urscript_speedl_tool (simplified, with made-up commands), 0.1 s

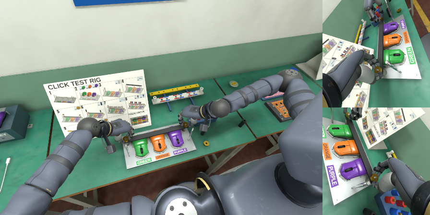R 153 668 410, -1 100 0, -84 -1 54, 17, tips 10 30 123, 25 62 125, 6 63 125, -10 42 56, -22 41 51. L -135 668 323, 0 100 0, -75 0 -67, 17, tips 20 -31 124, 24 -63 125, 6 -63 125, -10 -43 56, -22 -42 51. Base. Camera 742, 4 79 61, 100 -5 0

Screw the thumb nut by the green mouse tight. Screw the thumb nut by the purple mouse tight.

right: speedl(in_tool([-0.006, 0.001, 0.001, 0.08, -0.03, 0.73]), a=5)
right: rq_move(250)
right: set_thumb([0.015, 0.002, -0.011])
right: set_index([-0.013, -0.011, -0.010])
right: set_middle([0.000, 0.000, 0.000])
right: set_ring([0.000, 0.000, 0.000])
right: set_little([0.000, 0.000, 0.000])
left: speedl(in_tool([-0.009, 0.001, -0.001, -0.02, -0.04, 0.64]), a=5)
left: rq_move(249)
left: set_thumb([0.000, 0.000, 0.000])
left: set_index([0.000, 0.000, 0.000])
left: set_middle([0.000, 0.000, 0.000])
left: set_ring([0.000, 0.000, 0.000])
left: set_little([0.000, 0.000, 0.000])
set_base([0.000, 0.000, 0.00])
